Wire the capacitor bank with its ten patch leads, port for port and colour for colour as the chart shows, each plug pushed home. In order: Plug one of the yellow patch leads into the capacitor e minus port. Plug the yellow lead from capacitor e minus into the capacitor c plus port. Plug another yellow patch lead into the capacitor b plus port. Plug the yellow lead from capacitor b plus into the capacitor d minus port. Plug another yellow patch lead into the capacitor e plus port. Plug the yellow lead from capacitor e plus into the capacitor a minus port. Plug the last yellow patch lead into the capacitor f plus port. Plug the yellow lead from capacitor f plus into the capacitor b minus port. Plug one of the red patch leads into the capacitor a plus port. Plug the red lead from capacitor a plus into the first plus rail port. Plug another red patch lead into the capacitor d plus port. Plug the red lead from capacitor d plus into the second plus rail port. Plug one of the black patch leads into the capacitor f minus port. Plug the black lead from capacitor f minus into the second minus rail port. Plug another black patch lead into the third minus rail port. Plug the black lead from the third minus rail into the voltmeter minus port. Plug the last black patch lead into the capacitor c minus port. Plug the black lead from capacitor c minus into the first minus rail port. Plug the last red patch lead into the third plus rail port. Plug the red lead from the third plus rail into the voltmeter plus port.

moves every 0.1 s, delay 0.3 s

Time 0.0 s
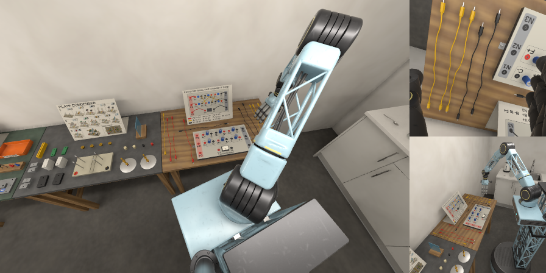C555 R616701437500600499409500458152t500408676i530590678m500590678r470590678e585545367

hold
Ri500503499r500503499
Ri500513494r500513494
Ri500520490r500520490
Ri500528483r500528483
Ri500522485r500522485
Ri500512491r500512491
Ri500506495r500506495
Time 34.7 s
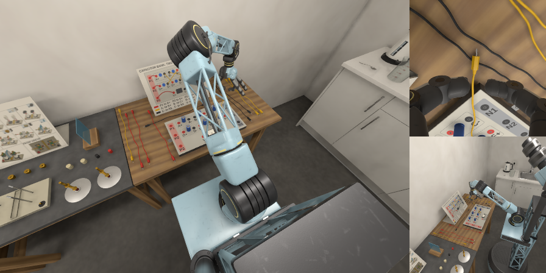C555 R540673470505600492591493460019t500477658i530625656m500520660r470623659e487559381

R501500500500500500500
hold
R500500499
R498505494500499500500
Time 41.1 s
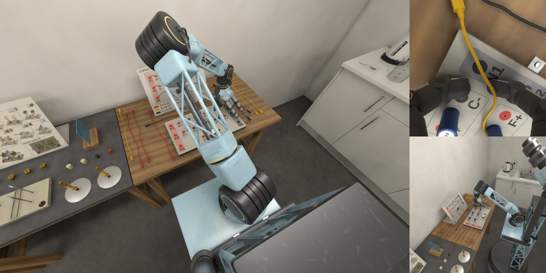C555 R532685439510600501580493441022t500477656i530625657m500522660r470620661e471547363

R501478501500497500500t500504500r500503497
R502482502499492500500t500506499r500506495
R504486505499487500500t500505498r500507494
R505488506499481500500
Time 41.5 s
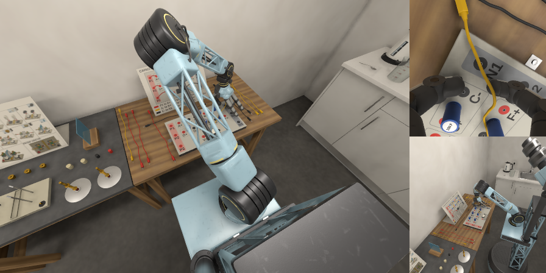C555 R532680439509600501581493441028t500470660i530625657m500522660r470619662e471545360

R505488507499476501500t500502499
R504489506498474501500
R504491506498473500500
R503492505498473500500
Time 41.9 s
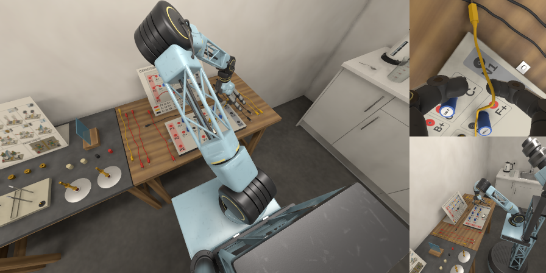C556 R533674440509600502590492457023t500476658i530625657m500521660r470624658e474540359

R503492504498473500500
R503493504498473500500e514492500
R501495504498473500500
R501495503498473499500
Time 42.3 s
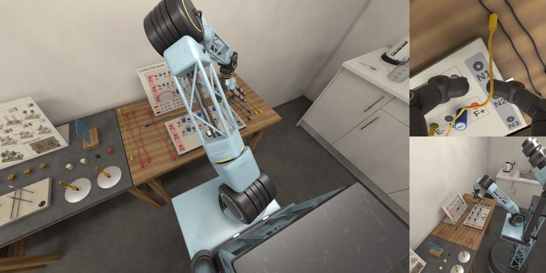C555 R535669443508600502600492500022t500477658i530625657m500521660r470625657e484534359

R501496502498473499500
R501497502498473499500
R500497502498473499500
R500497501498473498500
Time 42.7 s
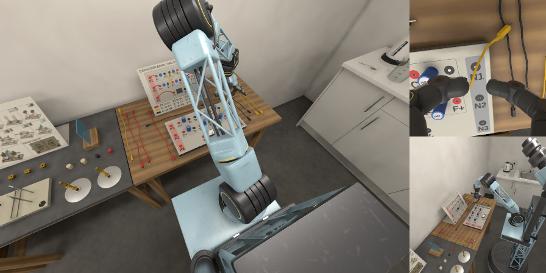C555 R536667444507600502593492535022t500477658i530625657m500521660r470625657e488531358

R499498501498473498500
R500499501498473498500
R500499501499473498500
R499499500499473498500
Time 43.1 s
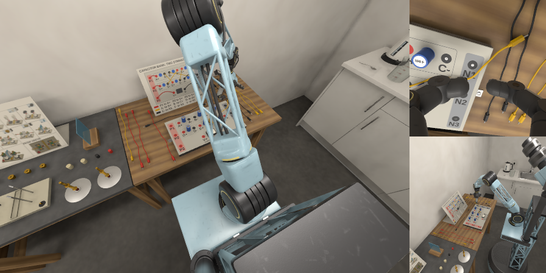C555 R536666445509600502572492569022t500477658i530625657m500521660r470625657e494528358

R499499499499473498500
R499500500499474497500e506494496
R499500499500474497500
R498501499500473497500
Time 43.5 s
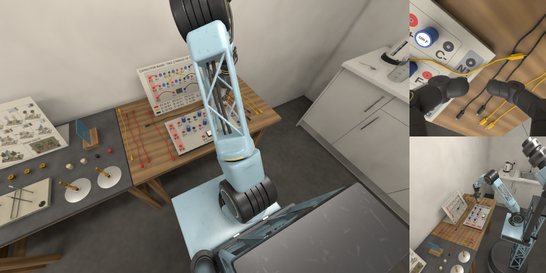C555 R536666446511599504534493594022t500477658i530625657m500521660r470625657e500525356

R500500499500473498500
R499500499500473498500
R499501498501473498500
R498501498501473498500
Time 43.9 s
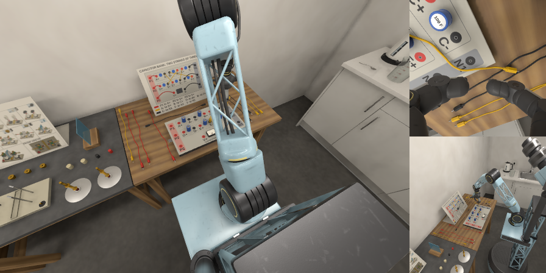C555 R535666445512599508495493600022t500477658i530625657m500521660r470625657e504522355

R499501498501473498500
R499502498501473498500
R499502498501474498500
R499502497501477499500
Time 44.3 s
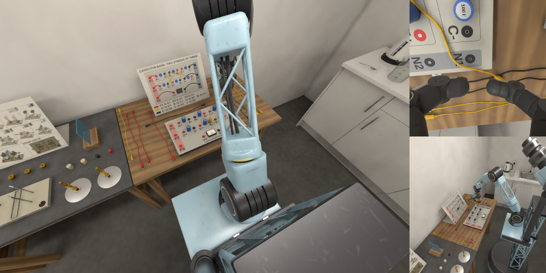C555 R535667445511599513457493590022t500477658i530625657m500521660r470625657e510519353

R499502498501480499500
R500501499501486499500
R500500499501491500500
hold
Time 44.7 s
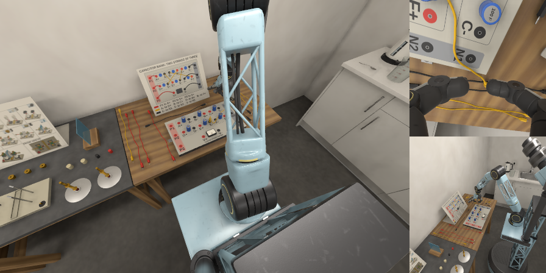C555 R534668444508598518427493568022t500477658i530625657m500521660r470625657e518517351

hold
R500500500500500500500
hold
Rt500499500m500501500
